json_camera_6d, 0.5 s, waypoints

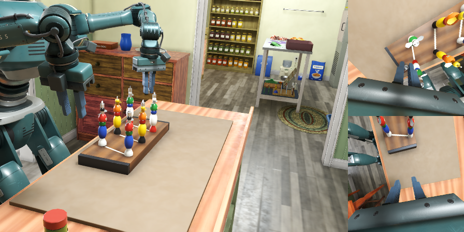R -238 -12 805, 2 83 55, 95 15 -26, 30. L -93 -95 1233, -6 94 33, -86 12 -50, 11. Base. Camera 508, 6 -94 -33
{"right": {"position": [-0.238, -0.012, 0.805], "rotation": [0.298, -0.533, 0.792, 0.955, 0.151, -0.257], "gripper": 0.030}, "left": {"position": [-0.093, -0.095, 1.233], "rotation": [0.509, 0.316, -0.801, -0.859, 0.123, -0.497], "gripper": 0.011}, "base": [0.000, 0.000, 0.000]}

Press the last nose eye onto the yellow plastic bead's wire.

{"right": {"position": [-0.238, -0.012, 0.805], "rotation": [0.297, -0.531, 0.793, 0.955, 0.150, -0.257], "gripper": 0.030}, "left": {"position": [-0.168, -0.104, 1.153], "rotation": [0.423, 0.325, -0.846, -0.905, 0.095, -0.415], "gripper": 0.000}, "base": [0.000, 0.000, 0.000]}
